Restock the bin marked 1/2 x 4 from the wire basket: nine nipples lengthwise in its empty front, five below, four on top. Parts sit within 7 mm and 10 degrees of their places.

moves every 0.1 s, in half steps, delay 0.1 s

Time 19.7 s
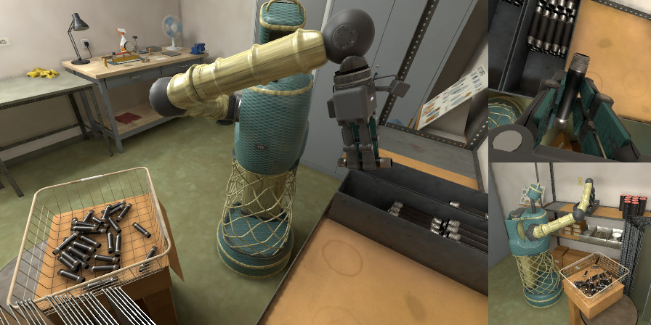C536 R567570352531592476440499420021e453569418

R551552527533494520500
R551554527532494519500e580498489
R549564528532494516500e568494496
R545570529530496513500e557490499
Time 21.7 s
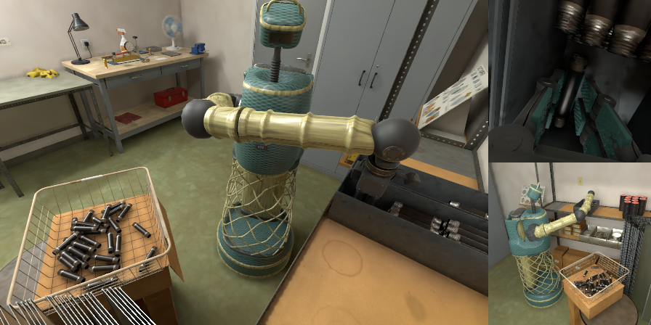C536 R586614364515597521444526421026e474580410

R490426490494500505500
R483410488486500505500
R475408487480502503500
R463420491470502497500
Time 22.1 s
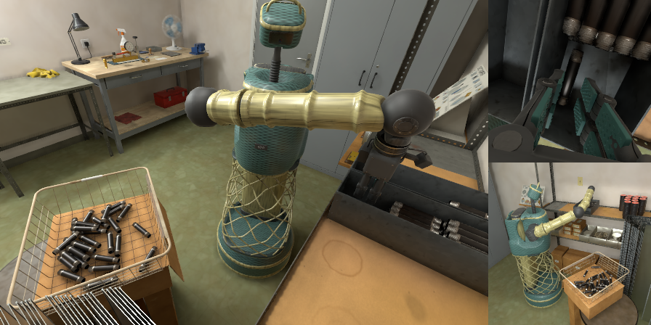C536 R584598362512598516443520420026e476570413

R451442495465502494500
R441462502464504492500
R436476508466506491540e393482531
R429492516467508493500e387492533
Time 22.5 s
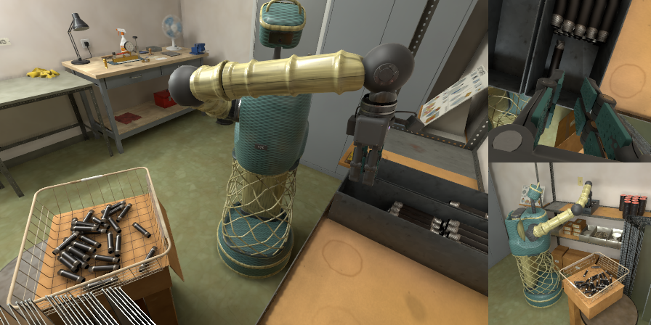C536 R574584361516598491442502419026e462560420

R420506521465510494500
R414516525467512493500
R407520530468512494500
R403524528472512496500e387510556
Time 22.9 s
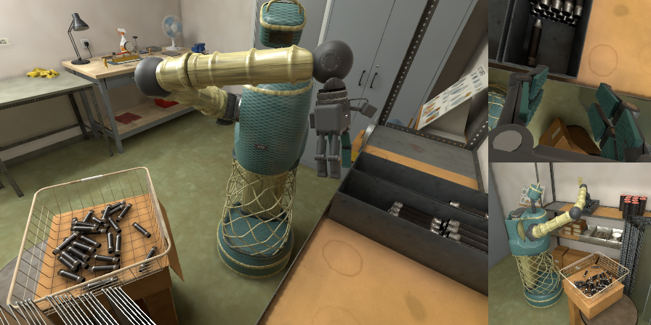C536 R557585365520591464436485425066e436558429

R402528527476514498500e396518554
R401532525482514499500
R404532526484512499500
R404534526488512501500
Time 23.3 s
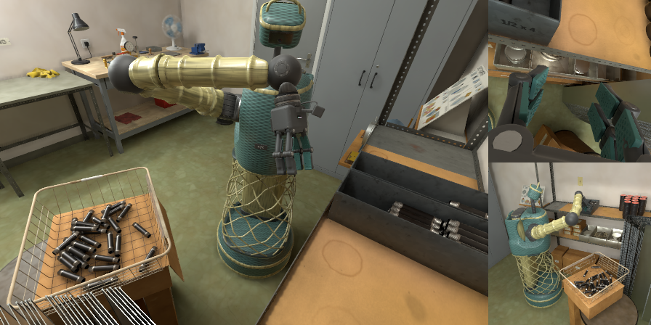C536 R538590370518583447429473435066e412561442

R403536521492512503500e424528555
R403538518495512504500e430532553
R403542518498512504500e436530554
R403542521502512506500e438528554
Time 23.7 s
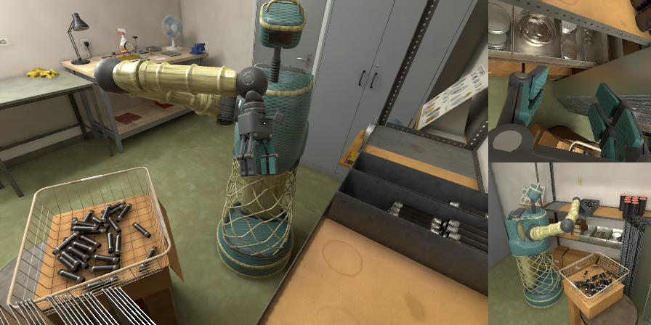C536 R513599376511577438423467445066e395567455

R403540521502512506500e444530555
R405542520502512506500e446530558
R405542520502512506500e448532560
R404540523502512506500e450534563
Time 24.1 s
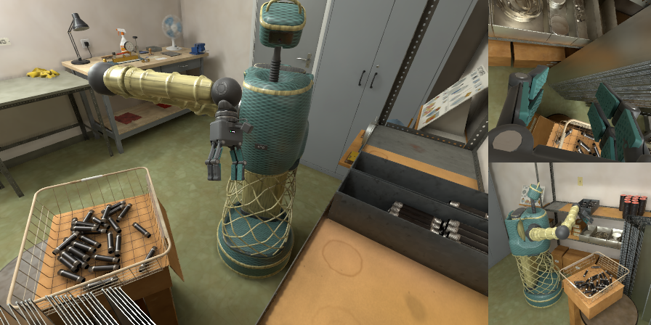C536 R494607380504578437420465451066e381574468

R404540523502512506500e454532565
R404538523502512506500e455534567
R404538523502512506500e458536567
R404540523502512506500e462538569
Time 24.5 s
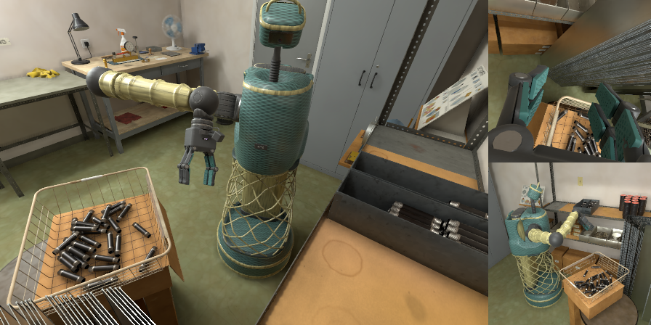C536 R470617385495578438417462459066e370582483

R403540524502514506500e465538569
R404538526502514506500e468540570
R404538526503512508500
R404538526503512508500
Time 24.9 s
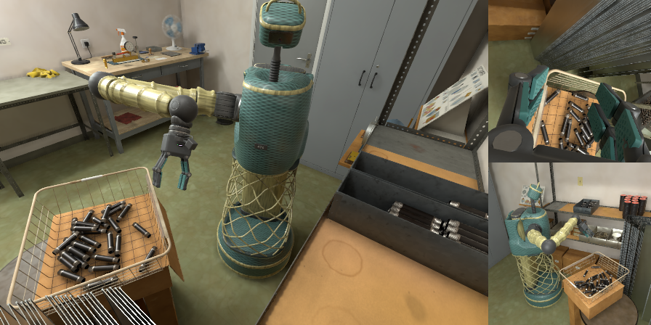C536 R451625390487579440416459465066e362591499

R404536526502512506500
R405538527502512506500
R406536529502512506500
R407538530502510503500
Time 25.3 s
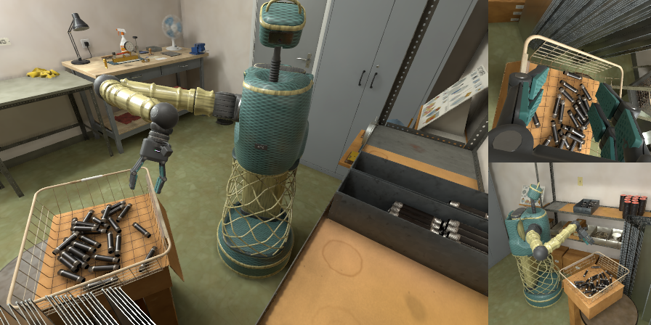C536 R427634396477579443415455473066e357599516

R408538535504510499500
R410540541505510496500
R413540544504508492500
R415542547506508488500
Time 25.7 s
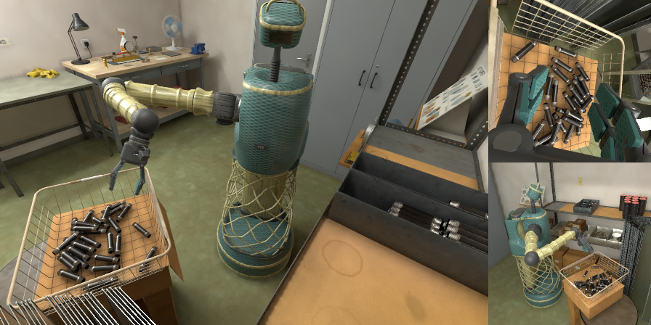C536 R406643404473580447413457478066e354607534

R419542552505506484500
R424544555505506481500
R426544559507506477500
R428542560508504474500
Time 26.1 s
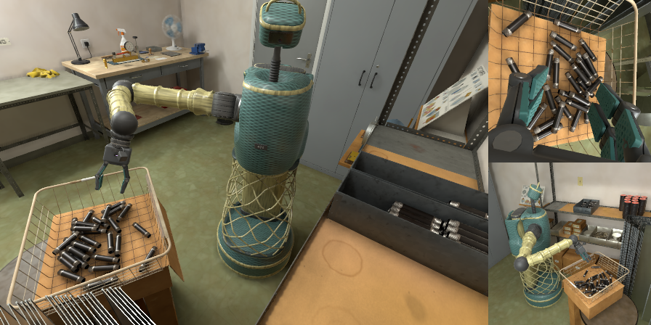C536 R387653415481585451407468481066e355617555

R433542561508502471500
R445538557507502472500
R456530548505502476500e516516551
R471520535504502482500
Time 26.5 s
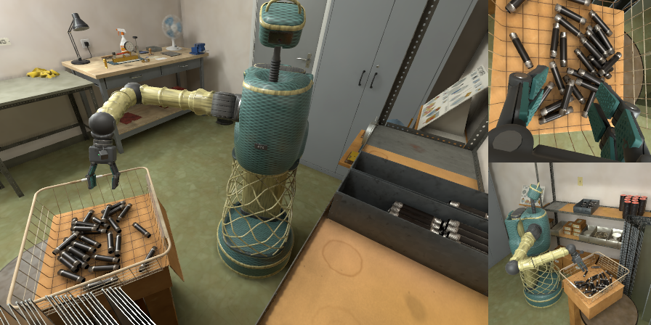C536 R374661426497590456403487482066e360625572

R484512522503500488500
R494504509
hold
hold
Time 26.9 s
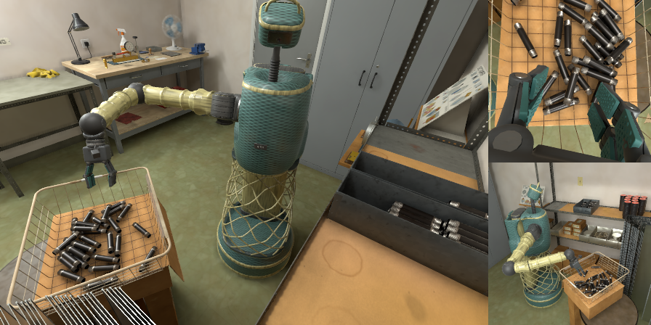C536 R367666433508590458402500482066e361626577

hold
hold
hold
R502500499
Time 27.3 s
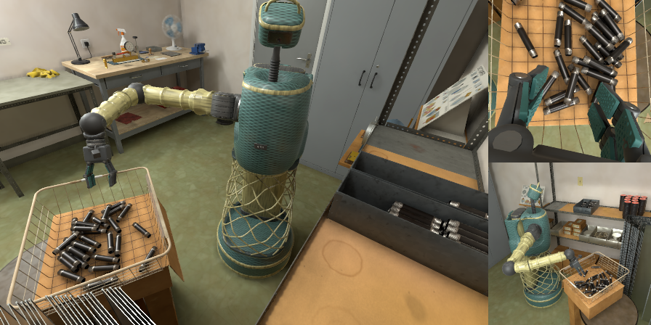C536 R368665433507591458402500482066e361626577

hold
hold
hold
hold
